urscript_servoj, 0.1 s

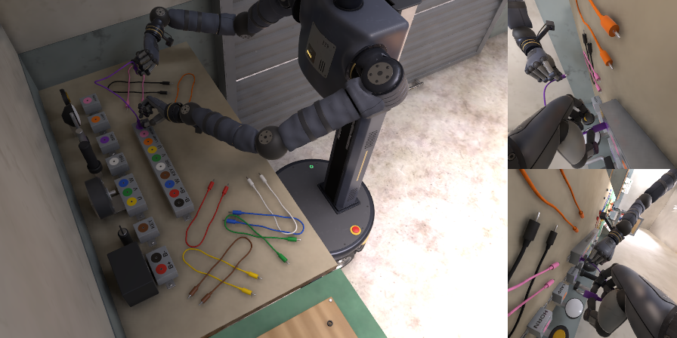R joints 14 38 16 78 100 -74 -148, 590 -415 121, 92 16 -36, -16 99 0, 1, tips 18 34 106, 19 56 108, 6 45 63, -10 43 56, -22 42 51. L joints 60 -8 -89 55 0 -16 -7, 642 -241 65, 89 -17 -43, 18 98 -1, 5, tips 13 -34 105, 18 -63 108, 6 -45 63, -10 -43 56, -22 -42 50. Torso joints 758. Base. Camera 736 825 1214, -25 -51 -82, -90 44 0
servoj([0.2373, 0.6609, 0.2725, 1.3633, 1.7456, -1.2857, -2.5820]) # right
rq_move(252) # right
set_thumb([0.018, 0.034, 0.106]) # right
set_index([0.019, 0.056, 0.108]) # right
set_middle([0.006, 0.045, 0.063]) # right
set_ring([-0.010, 0.043, 0.056]) # right
set_little([-0.022, 0.042, 0.051]) # right
servoj([1.0529, -0.1387, -1.5564, 0.9513, 0.0000, -0.2783, -0.1159]) # left
rq_move(241) # left
set_thumb([0.013, -0.034, 0.105]) # left
set_index([0.018, -0.063, 0.108]) # left
set_middle([0.006, -0.045, 0.063]) # left
set_ring([-0.010, -0.043, 0.056]) # left
set_little([-0.022, -0.042, 0.050]) # left
set_torso([0.758])
set_base([0.000, 0.000, 0.0000])

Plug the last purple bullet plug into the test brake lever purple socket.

servoj([0.2853, 0.6781, 0.2465, 1.4284, 1.7166, -1.2660, -2.4681]) # right
rq_move(255) # right
set_thumb([0.019, 0.042, 0.103]) # right
set_index([0.020, 0.048, 0.104]) # right
set_little([-0.021, 0.041, 0.051]) # right
servoj([1.0716, -0.0769, -1.5631, 1.1240, 0.0232, -0.3905, -0.1185]) # left
set_thumb([0.015, -0.033, 0.106]) # left
set_index([0.018, -0.062, 0.108]) # left
set_middle([0.006, -0.044, 0.068]) # left
set_ring([-0.010, -0.042, 0.058]) # left
set_little([-0.022, -0.041, 0.051]) # left
set_base([0.000, 0.000, 0.0001])
